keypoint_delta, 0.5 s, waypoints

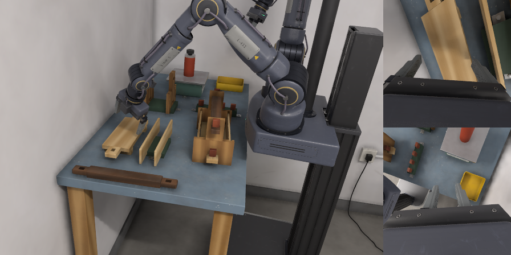R 291 313 1664, -42 90 -12, -27 0 96, 36. L -196 553 1103, -24 90 37, 74 42 -53, 110. Base. Camera 647, 3 46 89, 100 -7 0

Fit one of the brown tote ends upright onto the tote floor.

R500500500 L547477546398492433517493521
